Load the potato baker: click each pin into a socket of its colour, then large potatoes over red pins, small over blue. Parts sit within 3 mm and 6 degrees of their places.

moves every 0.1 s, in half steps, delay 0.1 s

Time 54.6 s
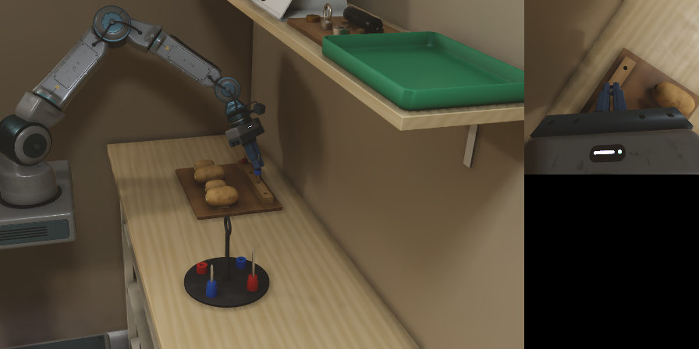C525 R506697680542587472445500417005e402608702

R489488392500522500500
R488500388500524498500
R488504390498524498500
R488504390498526498500
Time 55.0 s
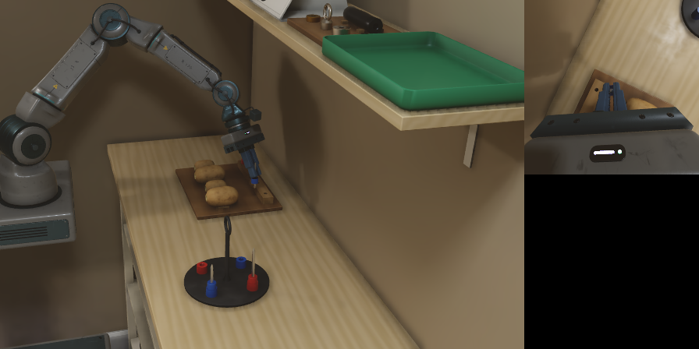C525 R503695657537586466432501427005e404605696

R488504390498526500500
R488504388500526500500
R488504390500526500500
R486502391500528500500
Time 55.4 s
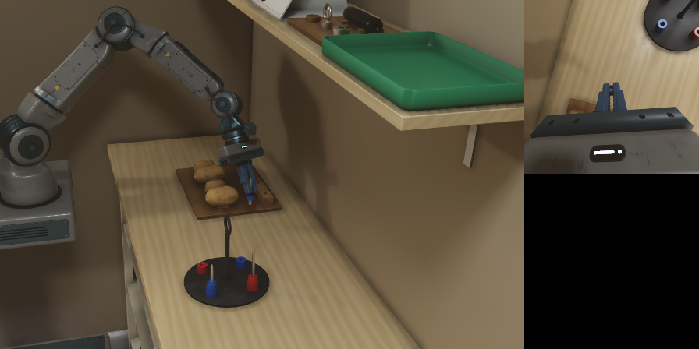C525 R501696634530586459420500441005e409606690

R488500392500528500500
R490496392500526500500
R492494392500524500500
R492492392500524500500
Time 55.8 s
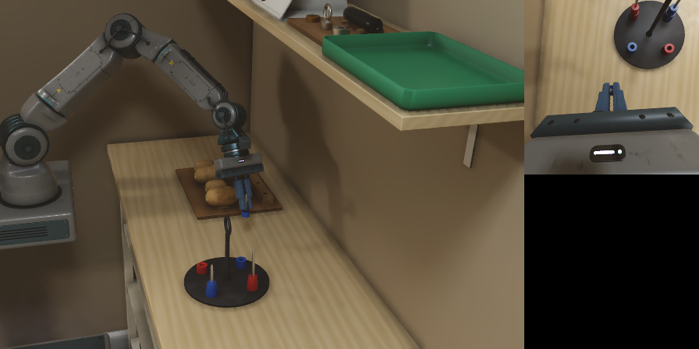C525 R499696611522586454410500457005e416609682

R493494394502522500500
R494504399502518500500
R494514414500516500500
R497526442498512500500
